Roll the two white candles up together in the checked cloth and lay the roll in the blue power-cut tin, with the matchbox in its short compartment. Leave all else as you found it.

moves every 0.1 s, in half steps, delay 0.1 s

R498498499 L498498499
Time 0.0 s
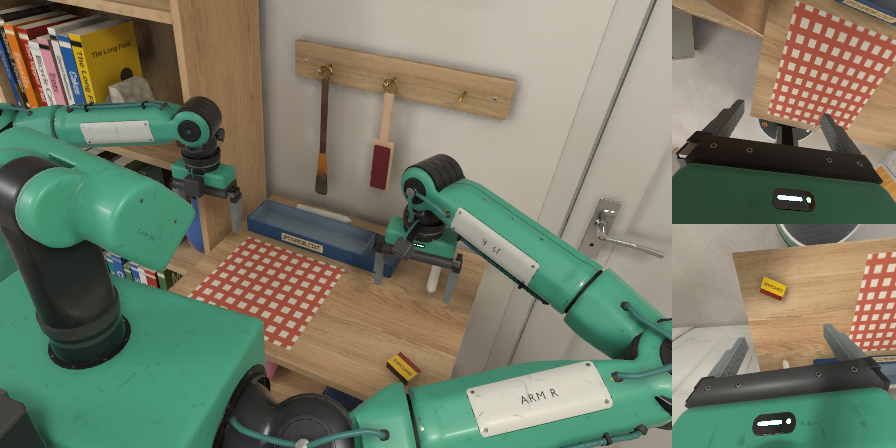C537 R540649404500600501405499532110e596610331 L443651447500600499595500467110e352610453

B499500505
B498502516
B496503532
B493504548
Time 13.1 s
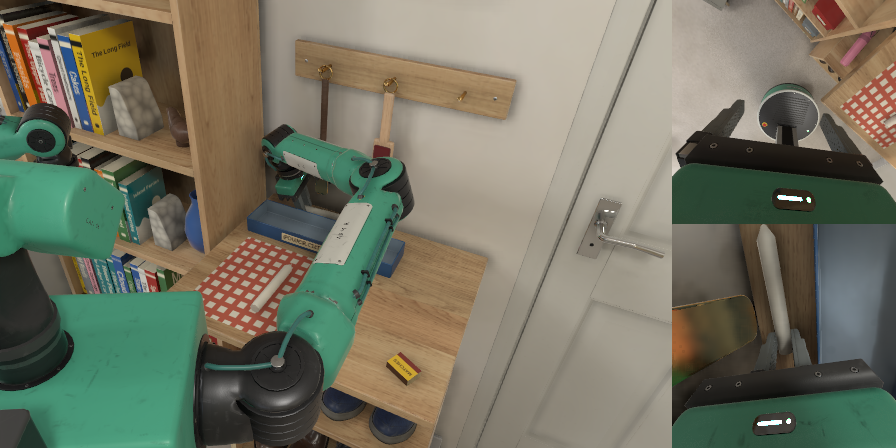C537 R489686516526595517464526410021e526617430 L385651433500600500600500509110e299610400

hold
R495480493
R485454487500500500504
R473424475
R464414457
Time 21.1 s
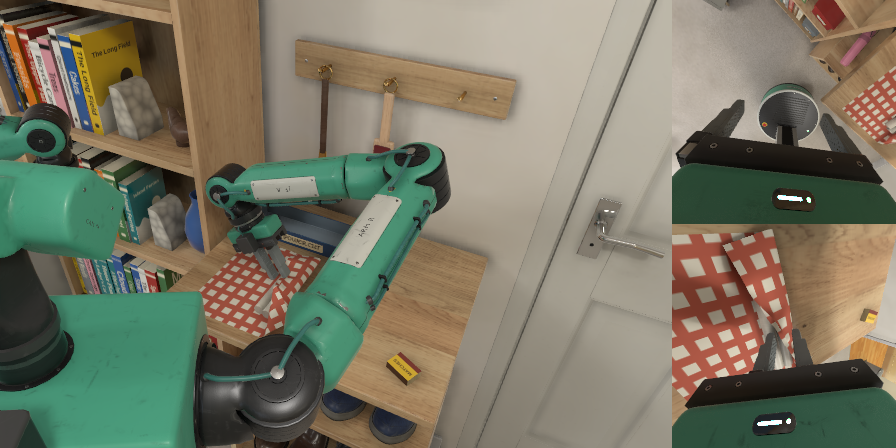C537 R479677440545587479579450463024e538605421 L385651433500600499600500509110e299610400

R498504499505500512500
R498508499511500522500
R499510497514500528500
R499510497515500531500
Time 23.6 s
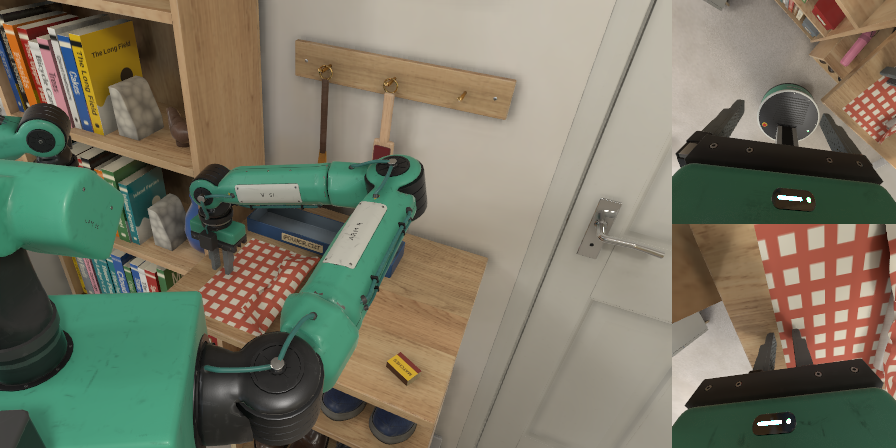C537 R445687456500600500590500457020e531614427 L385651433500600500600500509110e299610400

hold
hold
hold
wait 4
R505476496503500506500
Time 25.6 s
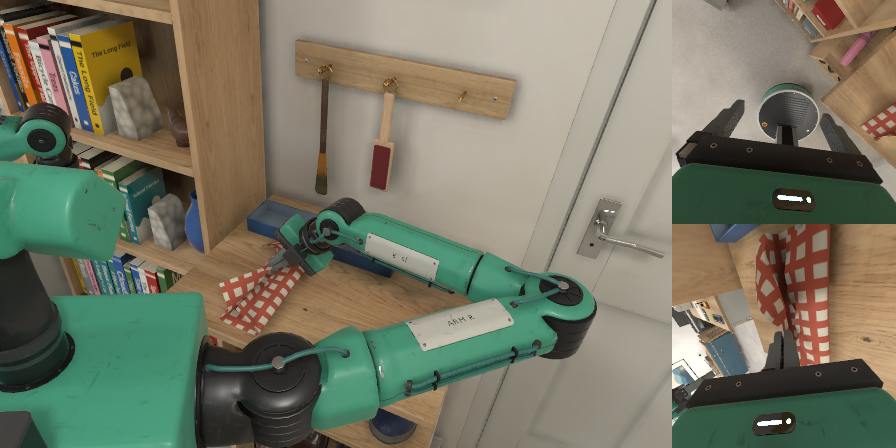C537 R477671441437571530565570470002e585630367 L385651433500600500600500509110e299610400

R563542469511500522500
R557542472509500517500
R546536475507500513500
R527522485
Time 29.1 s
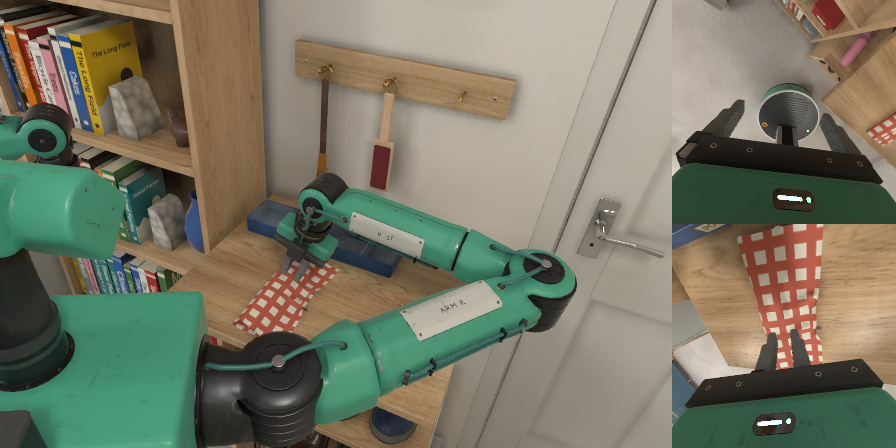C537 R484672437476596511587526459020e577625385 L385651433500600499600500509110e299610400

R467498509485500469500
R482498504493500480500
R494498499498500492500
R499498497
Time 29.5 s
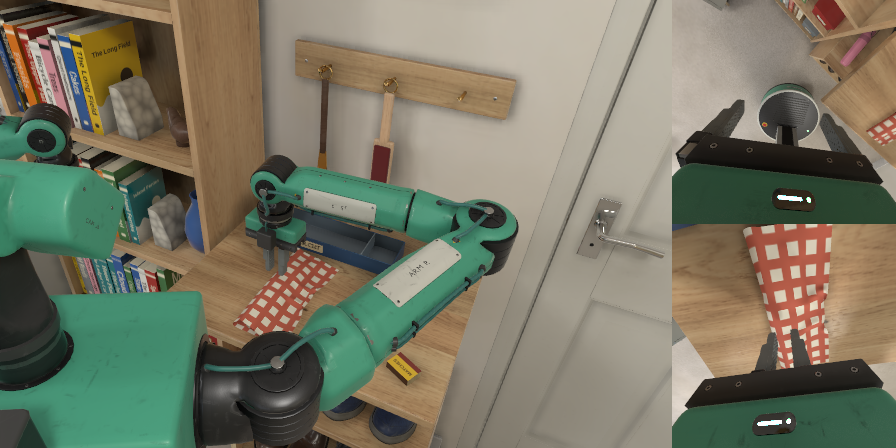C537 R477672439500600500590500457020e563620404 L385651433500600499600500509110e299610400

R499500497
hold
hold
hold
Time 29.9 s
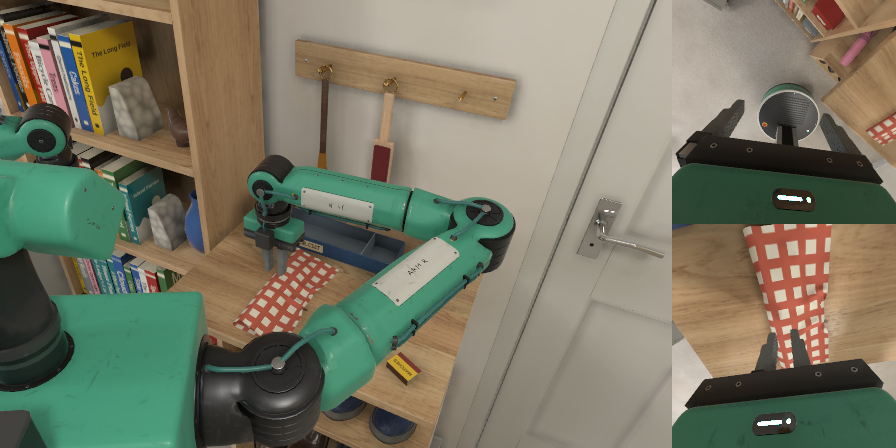C537 R477672439500600500590500457020e563620405 L385651433500600500600500509110e299610400

hold
hold
R499528497500500500540
R497554498
R498558499
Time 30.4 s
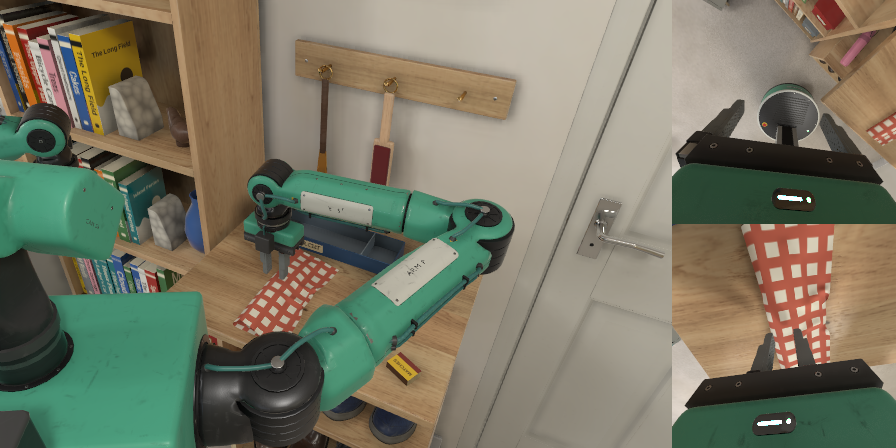C537 R477676439500600500590500457039e563621405 L385651432500600500600500509110e299610400

R499544497
R499534497
R499528497e498508503
R498518499e498502503
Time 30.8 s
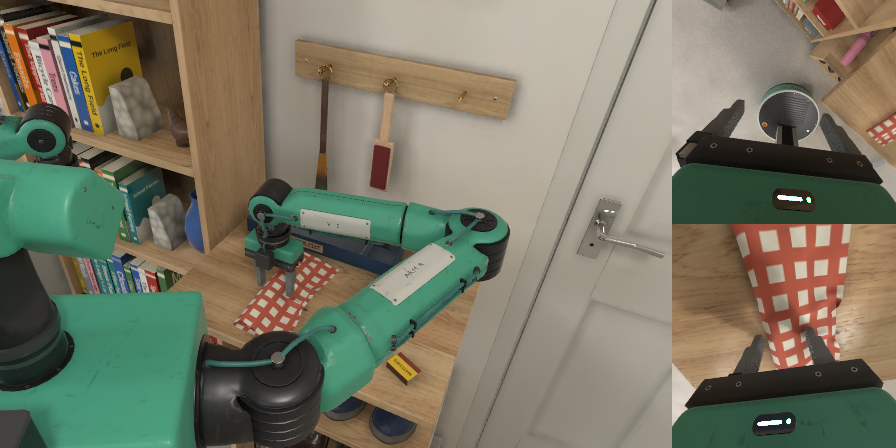C537 R477686439500600500590500457060e563625406 L385651433500600499600500509110e299610400

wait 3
R501498498
hold
R501498498
hold
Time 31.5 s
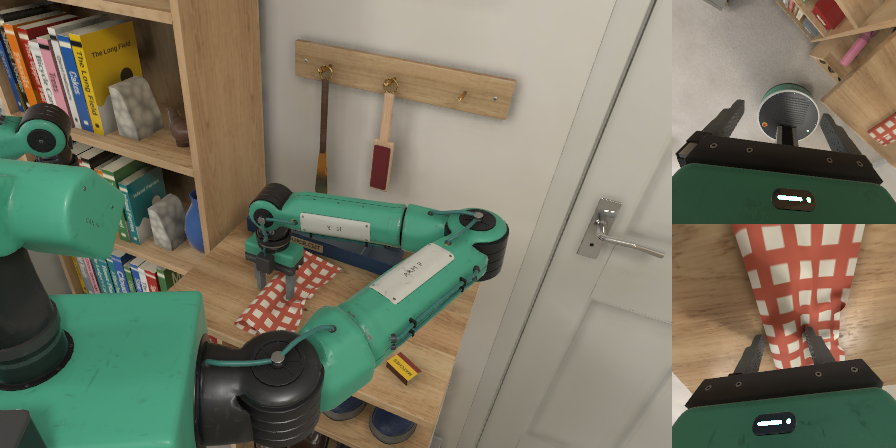C537 R477687439500600500590500457060e563625406 L385651433500600499600500509110e299610400

hold
R501498498500500500482
hold
hold
R499498497
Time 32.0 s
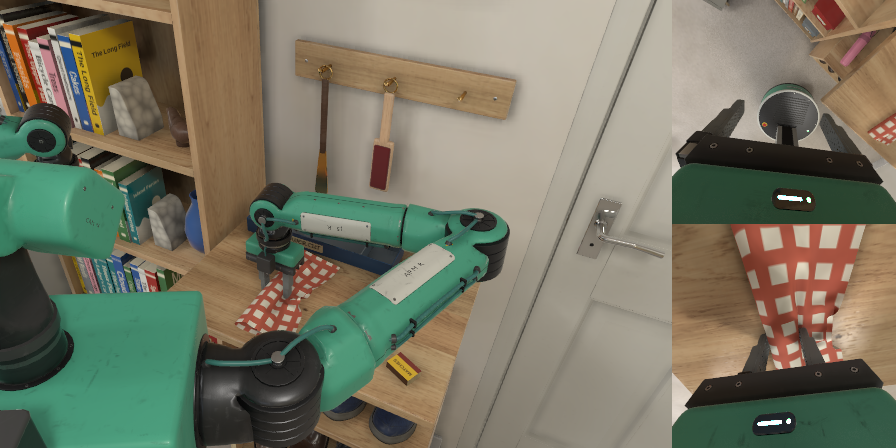C537 R477687439500600500590500457043e563625405 L385651433500600499600500509110e299610400

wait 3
R499478497500498500500
R499456497500496500500
R498432499500488500500
R499422502500476500500
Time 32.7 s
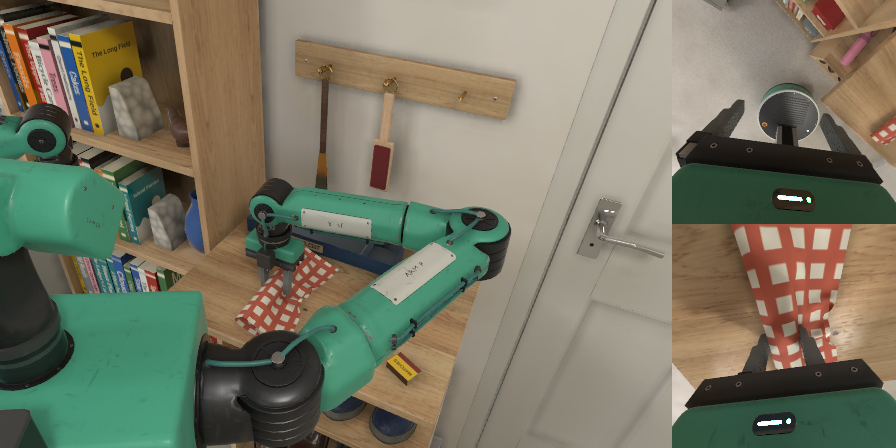C537 R477683439500600500591500459043e563624405 L385651433500600499600500509110e299610400

R500432509500456500500
R500450516500440500500e493482505
R500472521500432500500e491492509
R501486523500430500500e490500510
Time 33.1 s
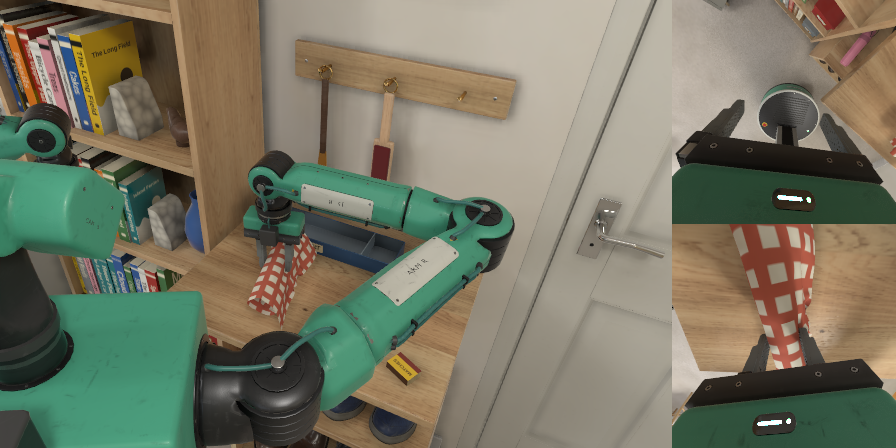C537 R477670441500600500599500487043e562619405 L385651433500600499600500509110e299610400

R502494524500430500500e490502510
R502496524500430500500
R503498527500430500500
R505500528500430500500
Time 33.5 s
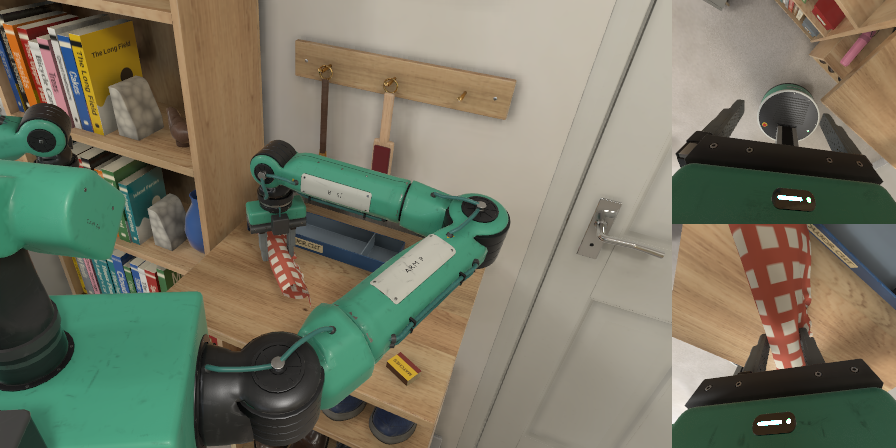C537 R478668447500600500593500537043e561619407 L385651433500600499600500509110e299610400

R506502531500430500500
R506502531500432500500
R505502528500438500500e493500508
R505500524502448501500
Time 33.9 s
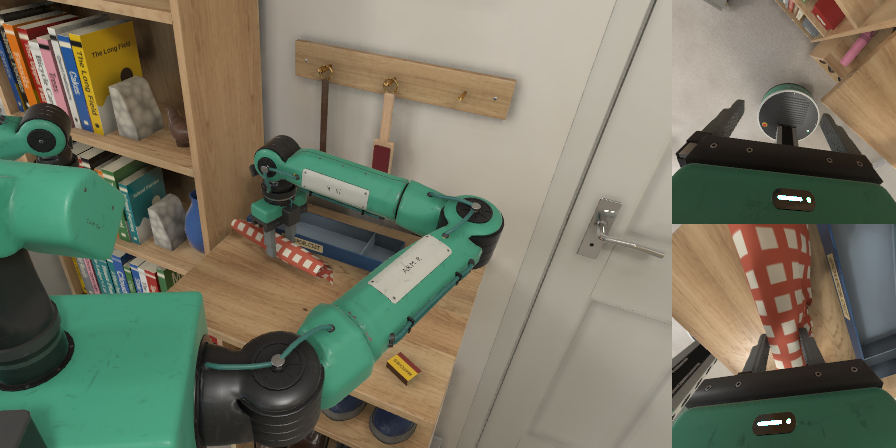C537 R479669453500600500564500577043e559621409 L385651433500600499600500509110e299610400

R502500513502468501500
hold
R499498497
hold
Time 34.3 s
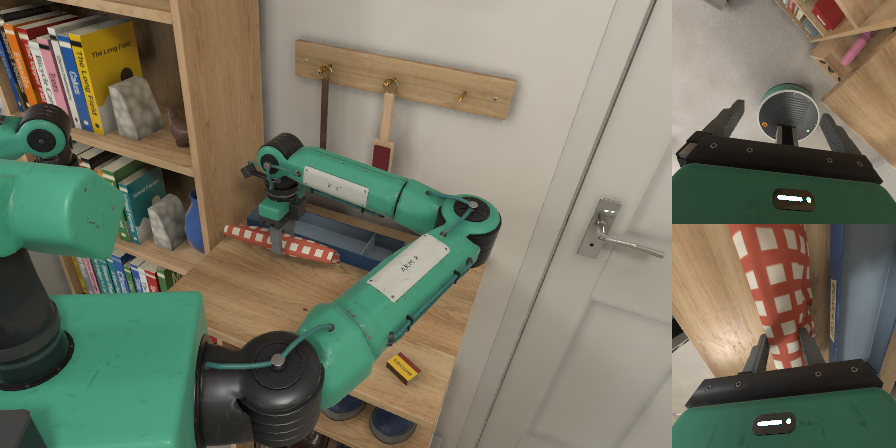C537 R480669457500600500542500591043e559621409 L385651433500600499600500509110e299610400

hold
hold
hold
R497496496
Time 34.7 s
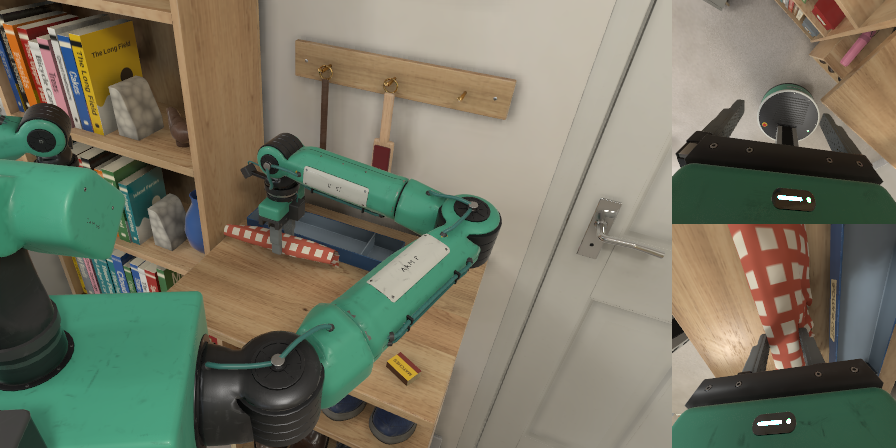C537 R480669457500600500542500591043e559621409 L385651433500600499600500509110e299610400

hold
hold
hold
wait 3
R509504521503500499500
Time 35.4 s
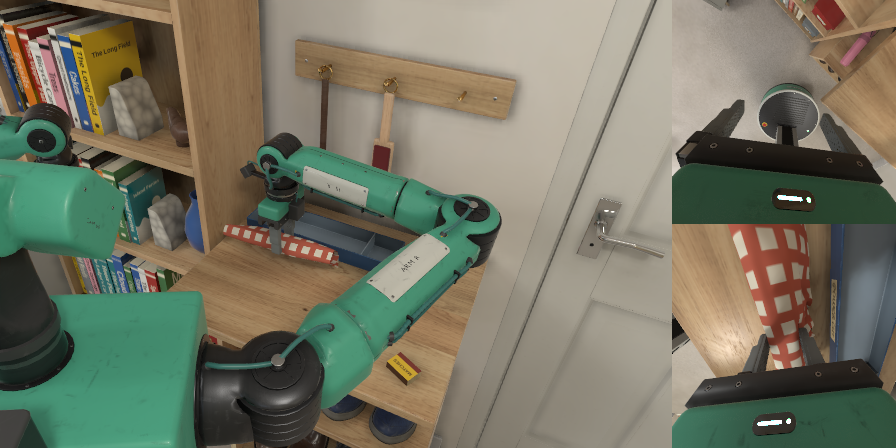C537 R479669456500600500542500591043e559621409 L385651433500600499600500509110e299610400

R521512544504498497500
R526516556505498496500
R529514558506500497500
R529510560506500497500
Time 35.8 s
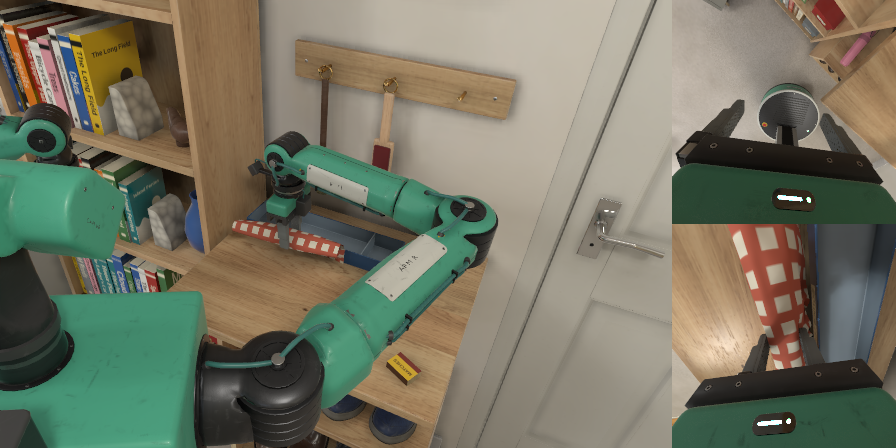C537 R484672466502600503542497591043e558622410 L385651433500600499600500509110e299610400

R529508560506500497500
R528506561508500498500
R529504560508500498500
R526508556
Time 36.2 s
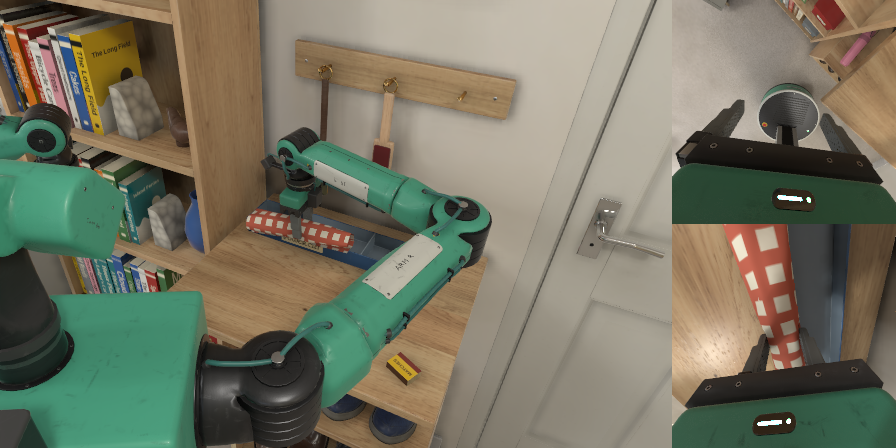C537 R490674479503600507542492590043e556624412 L385651433500600499600500509110e299610400

R520518546504500497500
R512532527
R505538512e495508504
R502538501e494510506
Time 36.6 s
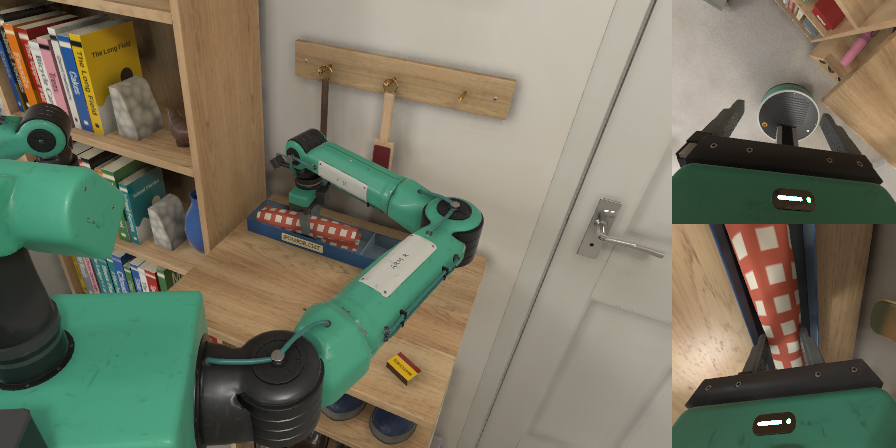C537 R494679487505599509542490590043e554626414 L385651433500600499600500509110e299610400

R501530498
R499518497
hold
hold
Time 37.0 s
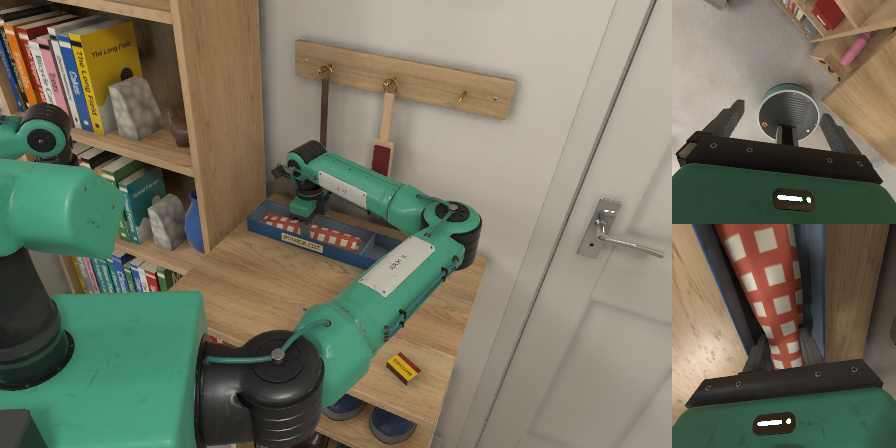C537 R494685488505599509542490590043e554628414 L385651433500600499600500509110e299610400

hold
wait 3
R499498497500500500509
hold
R499496497
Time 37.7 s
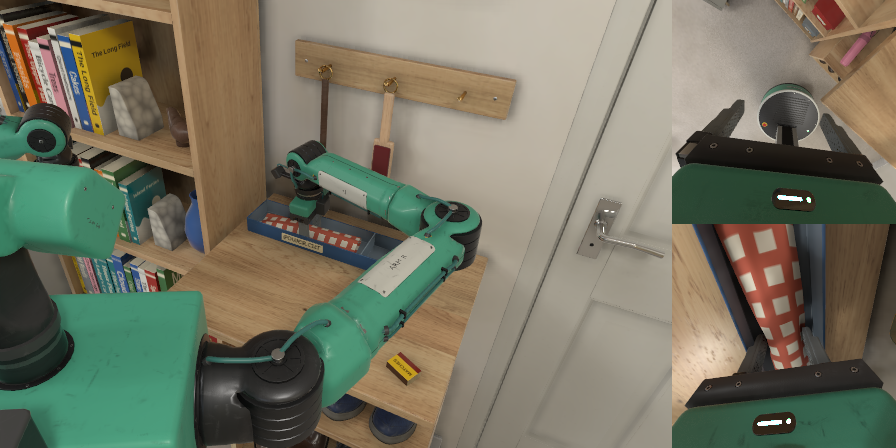C537 R494685488505599509542490590052e554628414 L385651433500600499600500509110e299610400

R499472497
R497444496
R500426488
R504428477500502500500
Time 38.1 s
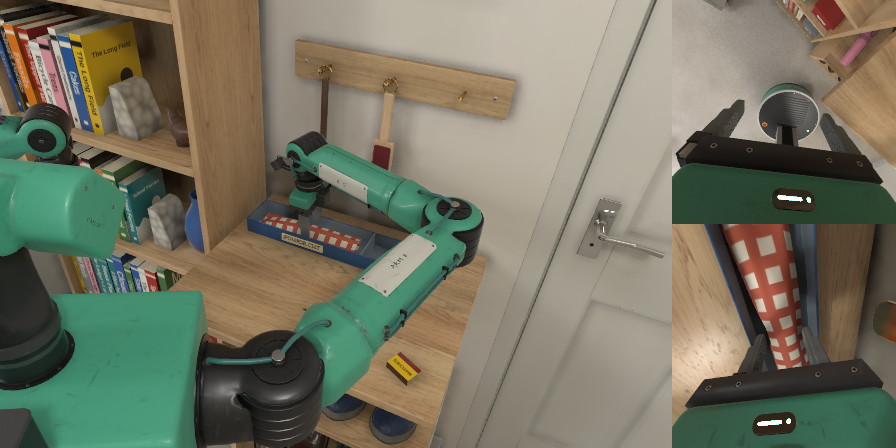C537 R494678487504599509542490590052e554626414 L385651433500600499600500509110e299610400

R518450451499506502500
R534478423499510502500
R549496397498514503500
R557500383496516503500e570504416
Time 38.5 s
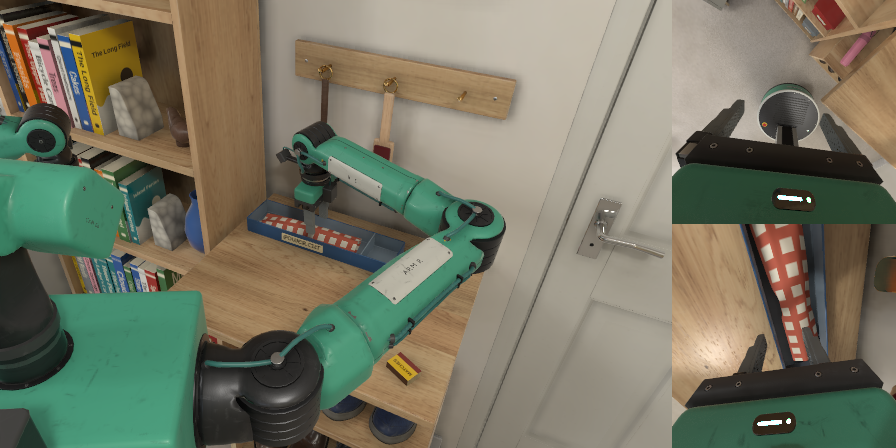C537 R499670475504599509546490588052e561623407 L385651433500600499600500509110e299610400

R559502375496516503500
R557502374496516503500
R557502374494518503500
R559502375494518503500
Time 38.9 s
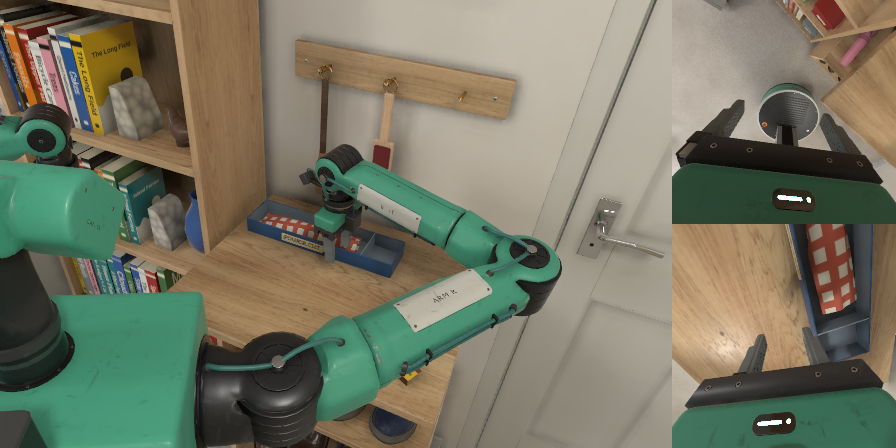C537 R511670450503600507556493582052e576625387 L385651433500600499600500509110e299610400

R559502375495518502500
R558502372496516503500
R558502372496516503500
R560502373495518502500
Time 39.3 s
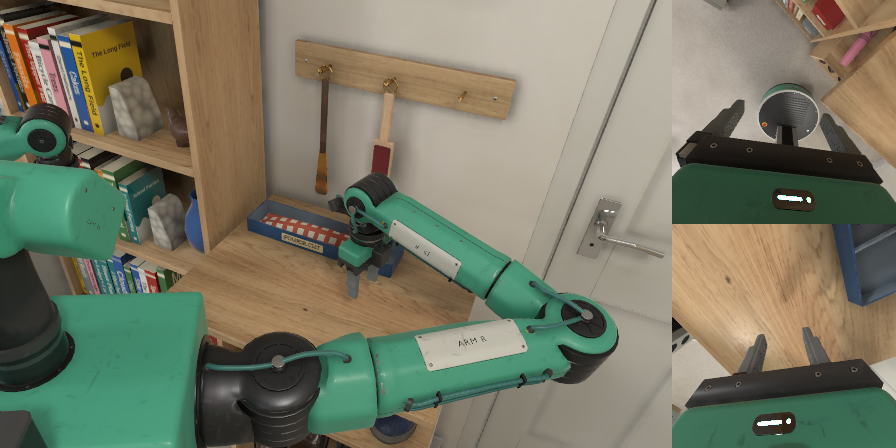C537 R523671424501600504566496575052e586630361 L385651433500600499600500509110e299610400

R558500376495518502500e507532353
R558500376495516502500e494542347
R549500392496514503500e484538360
R537502418497512501500e480514392
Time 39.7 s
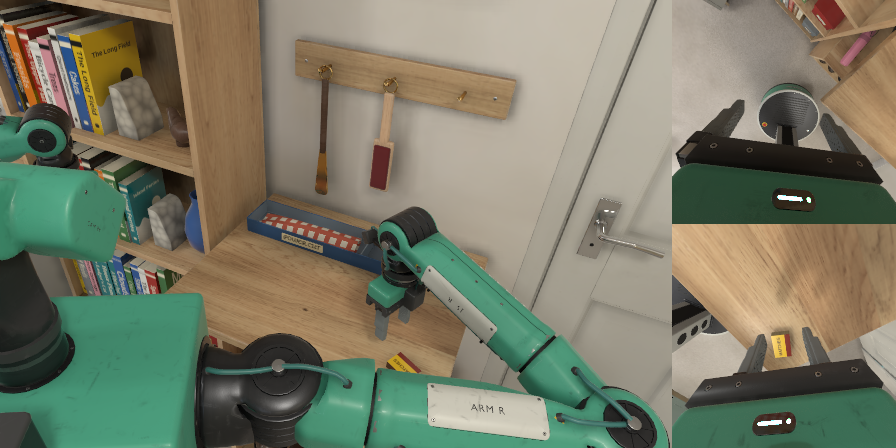C537 R535672399500600502575499566052e588637328 L385651433500600499600500509110e299610400

R521502450e485496437
R506498481e495492476
Re499492502
hold
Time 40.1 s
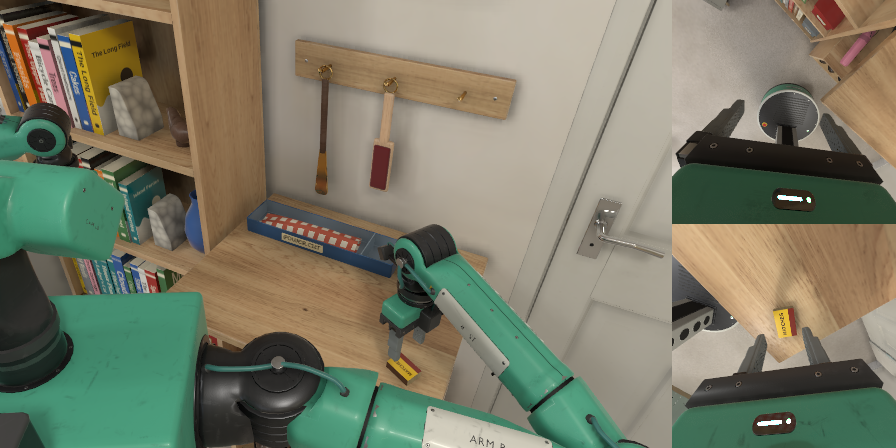C537 R539672390500600501577499563052e585639312 L385651433500600499600500509110e299610400

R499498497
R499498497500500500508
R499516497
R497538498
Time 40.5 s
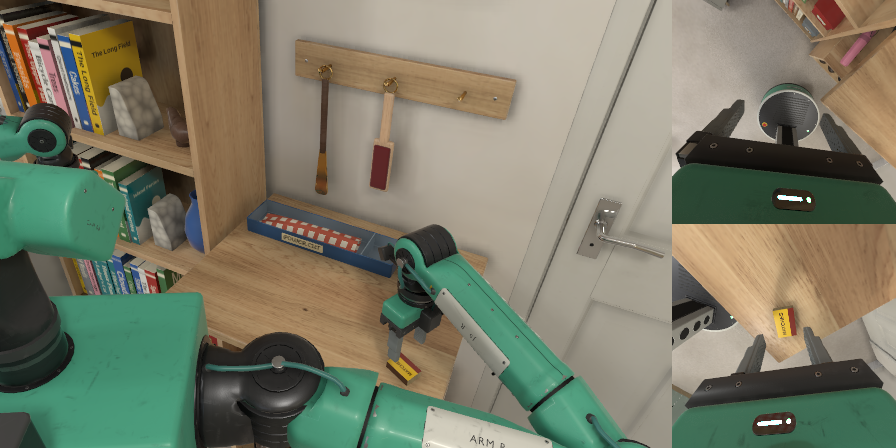C537 R539673390500600500577500563060e585638312 L385651433500600499600500509110e299610400

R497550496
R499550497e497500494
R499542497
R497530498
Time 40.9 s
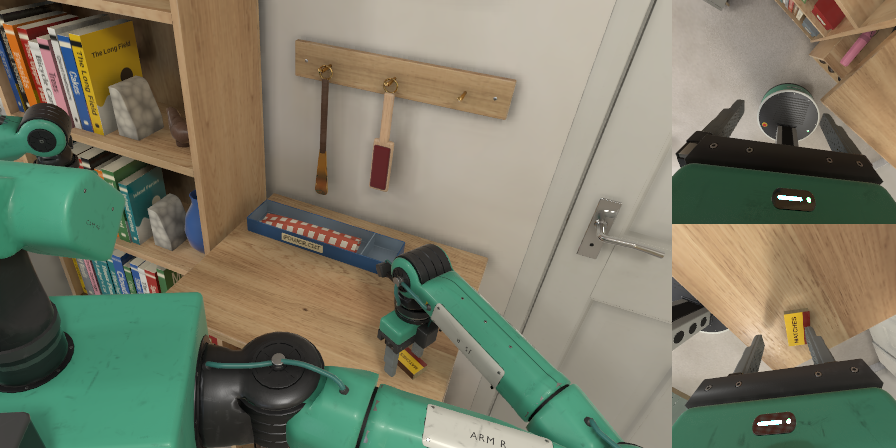C537 R539683390500600500577500563060e584638310 L385651433500600500600500509110e299610400

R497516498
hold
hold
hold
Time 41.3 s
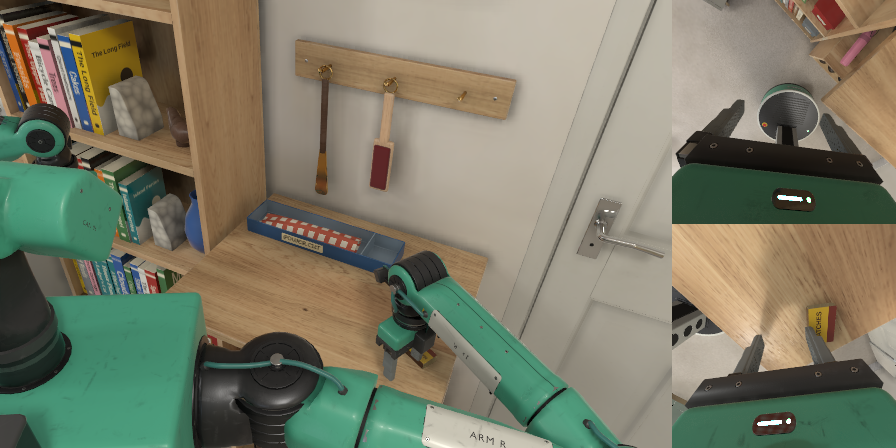C537 R539684390502600502577497563060e584637309 L385651432500600500600500509110e299610400

R498486499
R501460503
R516444516498504503500
R529446530499508502500e508502534
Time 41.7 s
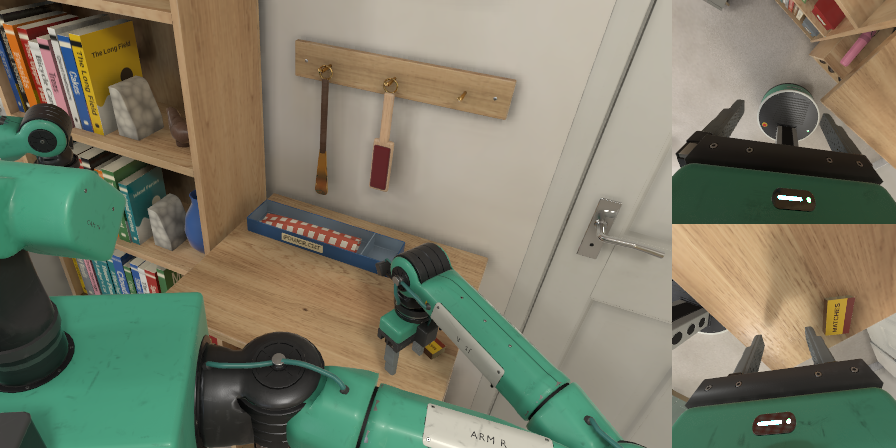C537 R540680391501600501577499563060e584637310 L385651433500600499600500509110e299610400

R538460539499510502500e509502537
R537472541500508500500
R523486524
R508494507
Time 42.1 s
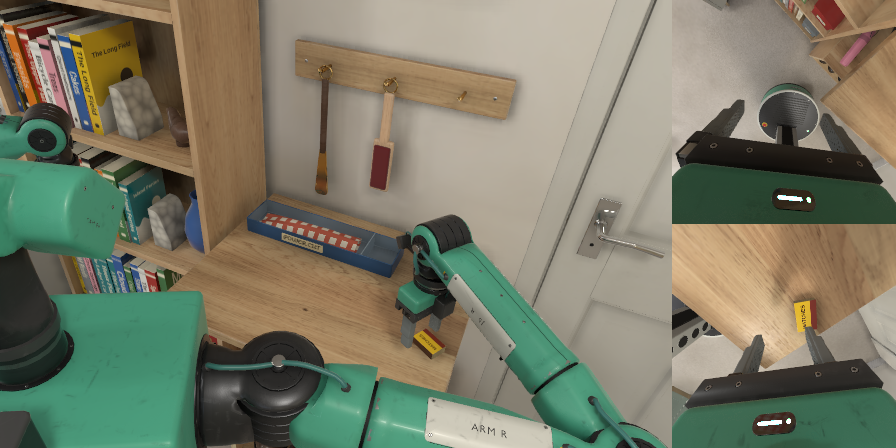C537 R547672399500600500581500558060e586638317 L385651433500600499600500509110e299610400

R499496497500500500500
hold
hold
R517510519
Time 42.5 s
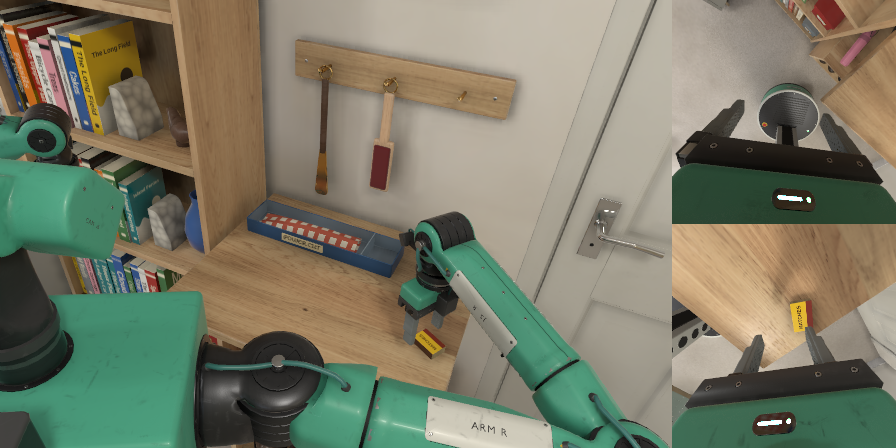C537 R548672399500600500581500558060e586637317 L385651433500600500600500509110e299610400

R532522534
R527544529
R514560512
R503554502501498498500e500498500
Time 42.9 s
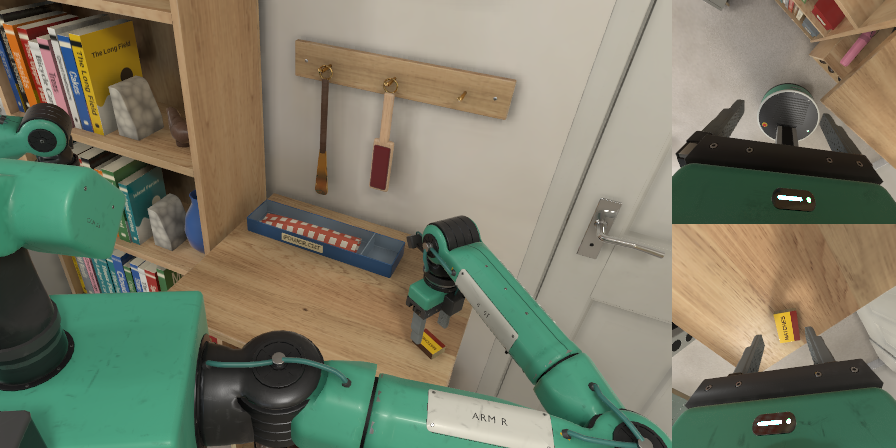C537 R553679405500600500581501558060e587636320 L385651433500600499600500509110e299610400

R499538497e499502502
R498518499e500502504
Re500498504
hold
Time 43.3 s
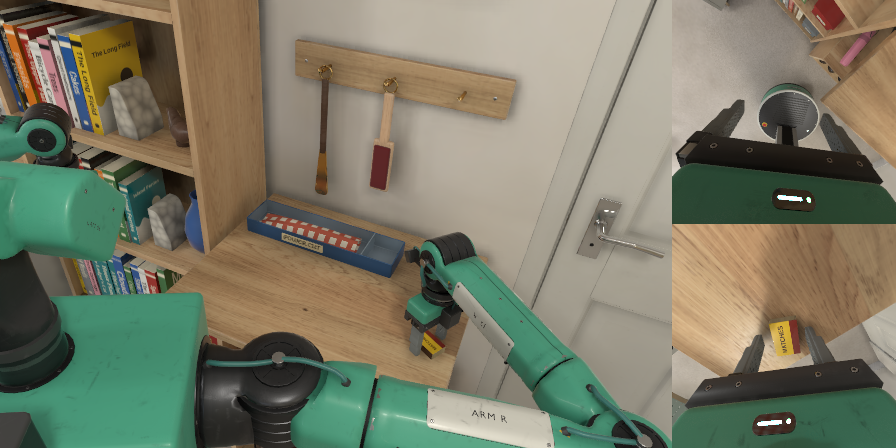C537 R553686405500600500581500559060e587636319 L385651433500600499600500509110e299610400

hold
R499498497500500500474
hold
hold
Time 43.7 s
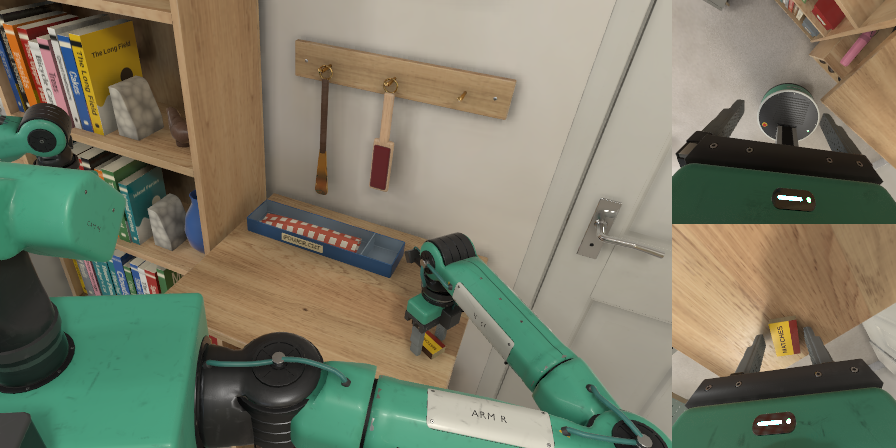C537 R553686405500600500581500559045e587636319 L385651433500600499600500509110e299610400

hold
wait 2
R497472498
R497448501
R493434512500498500500
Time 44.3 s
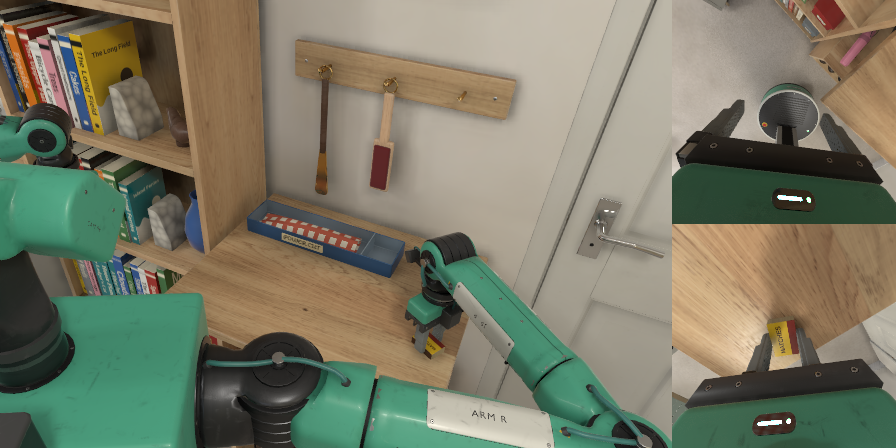C537 R553685405500600500581500559036e587636319 L385651433500600499600500509110e299610400

R490440531500494500500
R480460564500484500500
R470484594500478500500
R464496613500474500500
